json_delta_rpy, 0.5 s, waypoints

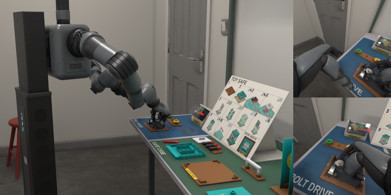R 437 -228 32, 7 49 -87, 95 -30 -9, 9, tips 16 28 123, 25 62 125, 6 45 64, -13 42 57. L 387 -111 90, 32 -48 -81, -77 -63 7, 96, tips 17 13 122, 29 -106 123, 6 -107 125, -18 -107 121. Base. Camera -514 -1567 508, 54 82 -21, 83 -55 0

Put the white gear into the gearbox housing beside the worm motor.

{"right": {"position": {"x": 0.1, "y": -0.1, "z": -6.1}, "rotation": {"roll": 0.0, "pitch": -0.1, "yaw": 0.1}, "grip": 0.00, "thumb": {"thumb_x": 0.5, "thumb_y": 2.0, "thumb_z": -0.5}, "index": {"index_x": -0.5, "index_y": -3.1, "index_z": -0.5}, "middle": {"middle_x": 0.0, "middle_y": 0.1, "middle_z": 0.0}, "ring": {"ring_x": 0.1, "ring_y": 0.0, "ring_z": -0.1}}, "left": {"position": {"x": 0.0, "y": 0.1, "z": 0.0}}}
